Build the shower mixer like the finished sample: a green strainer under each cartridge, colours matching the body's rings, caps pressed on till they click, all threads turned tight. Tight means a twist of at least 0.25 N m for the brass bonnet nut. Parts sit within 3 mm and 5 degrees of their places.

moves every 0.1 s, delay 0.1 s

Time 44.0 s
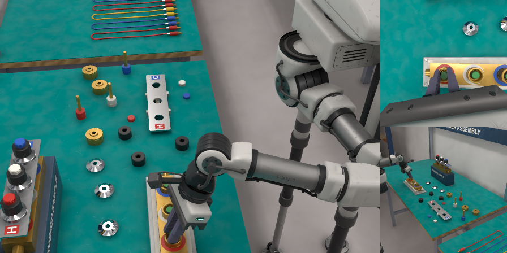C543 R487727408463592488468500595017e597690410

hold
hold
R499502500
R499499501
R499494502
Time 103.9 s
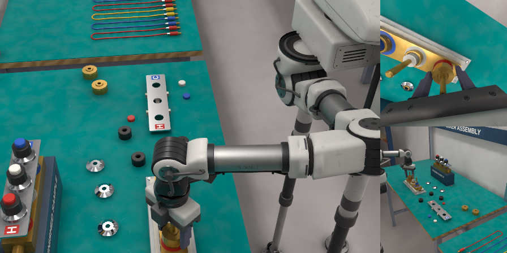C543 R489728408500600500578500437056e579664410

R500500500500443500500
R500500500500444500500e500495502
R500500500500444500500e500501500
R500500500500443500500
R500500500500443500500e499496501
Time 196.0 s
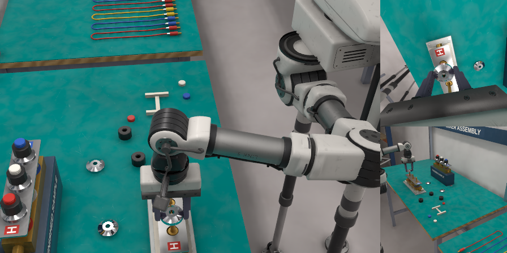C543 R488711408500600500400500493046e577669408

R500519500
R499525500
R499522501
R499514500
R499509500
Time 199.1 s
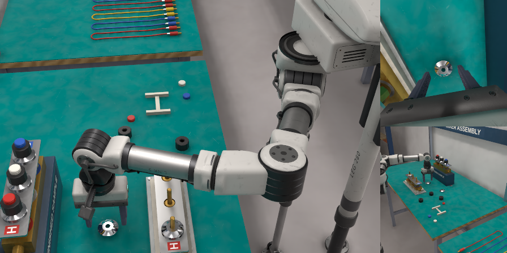C543 R451737424500600501400500494066e540680409

hold
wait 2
R500506500
R501513500
R501516500
R500513500
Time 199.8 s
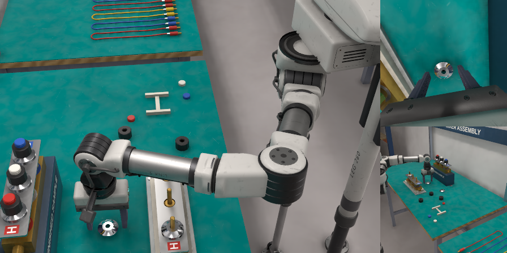C543 R451741424500600501400500494066e540681409

R500508501
hold
R500500500
R500500500500500500469
hold
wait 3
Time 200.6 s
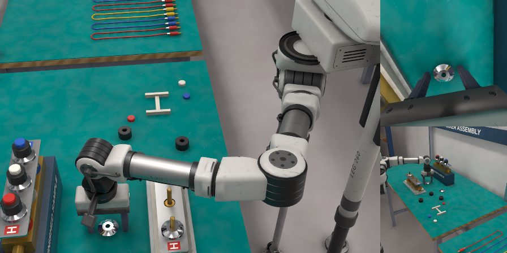C543 R451743424500600501400500494066e540683408

hold
hold
hold
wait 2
R500493500
R500484500
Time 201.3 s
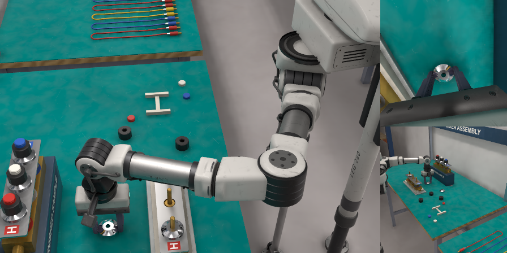C543 R451743424500600501400500494045e540683408

R503471500
R507460500
R514453501
R522452502
R530456502500501500500
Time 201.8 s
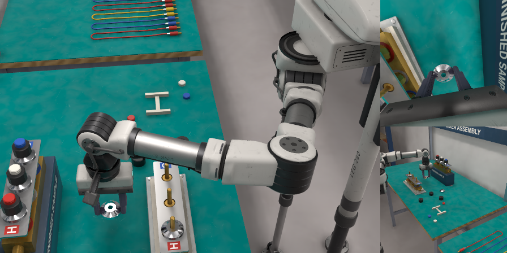C543 R455725425500600500400500494045e543674409

R537461502
R543469503
R546476503
R545486503
R539496503
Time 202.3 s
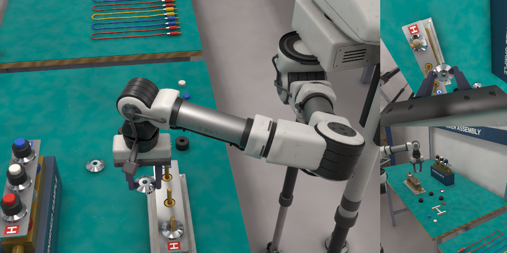C543 R476707426499600500400499495045e562665408

R526504502
R514507501
R506505500
hold
hold
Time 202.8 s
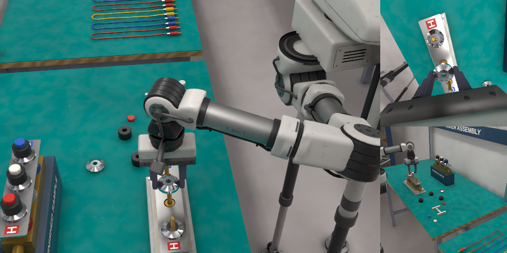C543 R486709427500600500400500495045e574666408

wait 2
R500504500500501500500
R500508500
R500510500500501500500
R499510500
R499514500
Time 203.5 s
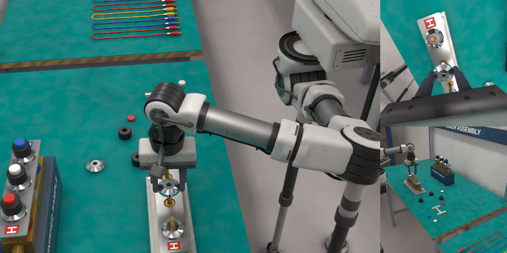C543 R486712427500600500400500496045e574667408

R500518500
R500520500
R500520500
R500515500
R500509500
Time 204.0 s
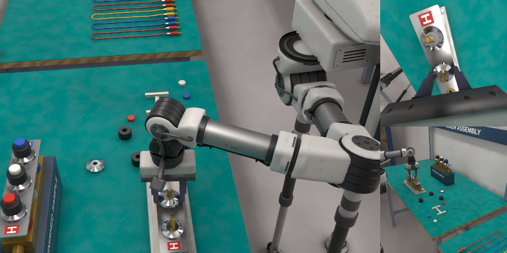C543 R486721427500600501400500496045e574672407

hold
hold
hold
R500500500500500500510
hold
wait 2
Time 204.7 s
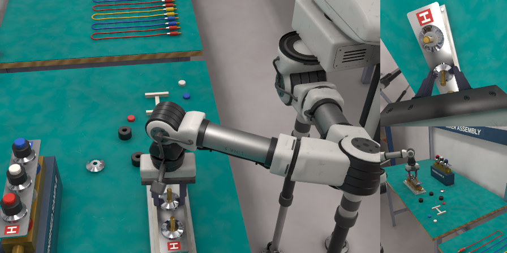C543 R486723427500600500400500496045e574673407

hold
hold
R500497500
R499491500
R497481502
R494470506
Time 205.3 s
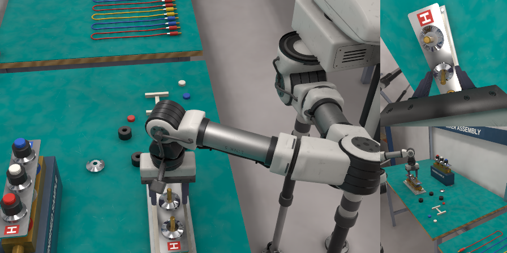C543 R486721427500600500400500496055e574672407

R487467513500500500511
R478473521
R470484529
R465496534
R463505536
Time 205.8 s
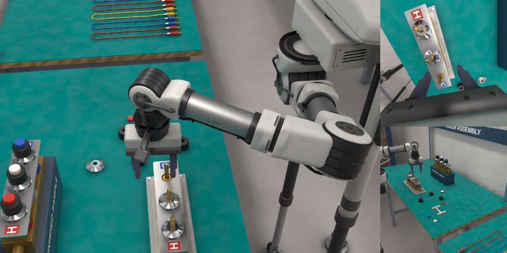C543 R477707435500600500400500496066e563664409

R463512535500501500500
R464517534
R464520534
R466523533
R467526532
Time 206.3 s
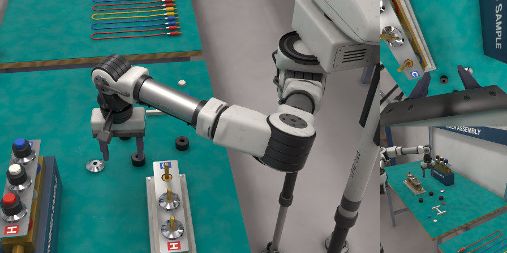C543 R458714454501600500400501497066e538664413

R468529531
R469531530
R473531526
R479529520
R486525513
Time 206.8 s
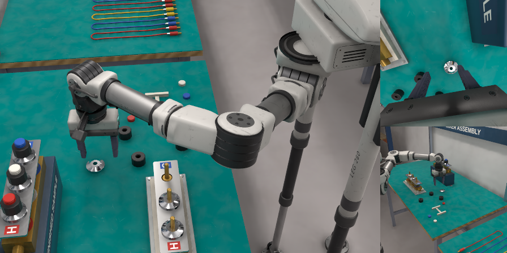C543 R442729470501600501400501497066e518670421

R493518507
R497510502
R499504501
hold
hold
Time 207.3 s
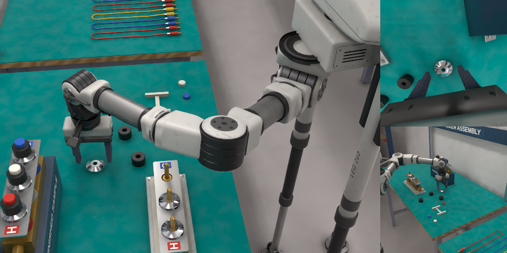C543 R438737473500600501400500497066e513675423

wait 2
R500506500
R500512500
R500515500
R500513500
R500507500
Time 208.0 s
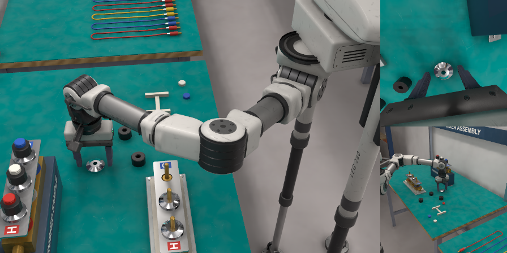C543 R438741473500600501400500497066e513677423

hold
hold
R500500500500500500470
hold
hold
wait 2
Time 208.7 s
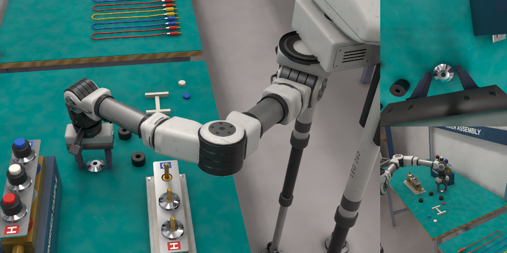C543 R438743474500600501400500497054e513677423

hold
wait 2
R501494499
R502485498
R508472495
R516463492
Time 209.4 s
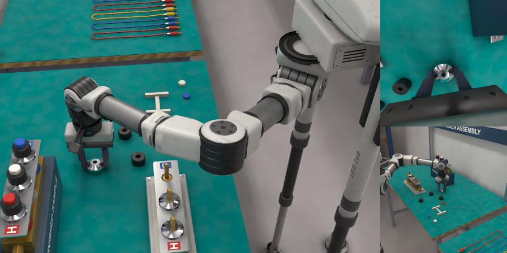C543 R438741473500600501400500497046e513676423

R525460485
R531461481
R536465478
R539468477
R541472476500501499500
